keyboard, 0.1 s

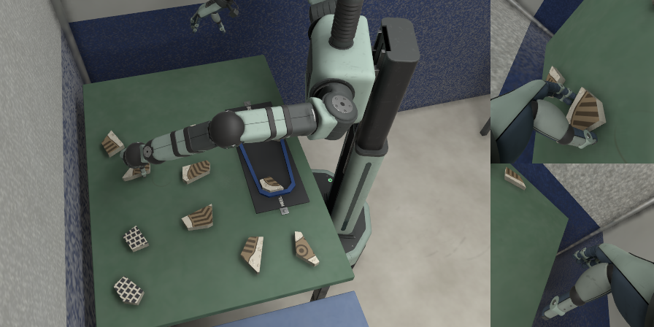R -118 966 1242, 1 100 0, -100 1 7, 81, tips 13 -10 103, 18 89 104, 3 90 105, -11 90 102. L -334 1156 812, 1 100 0, 59 -1 -80, 62, tips 13 -2 105, 20 -77 106, 5 -75 106, -8 -33 55. Base. Camera 1178, 0 81 58, 100 0 0

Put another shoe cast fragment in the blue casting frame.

L> x7 middle 0 2 0
